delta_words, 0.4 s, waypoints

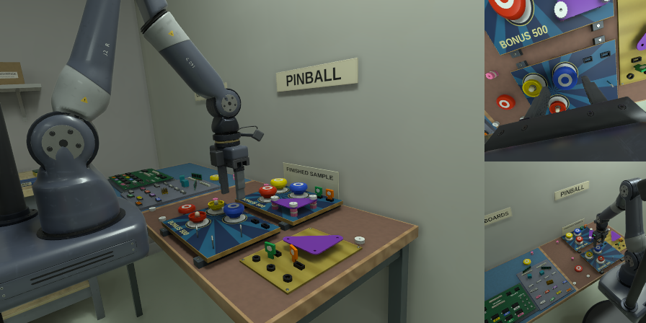R -45 228 718, 1 100 0, 58 0 -81, 62. Base. Camera 312, -2 21 98, 100 9 0

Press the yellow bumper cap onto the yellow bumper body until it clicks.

R up 6 away 1 cw 1 B500500500
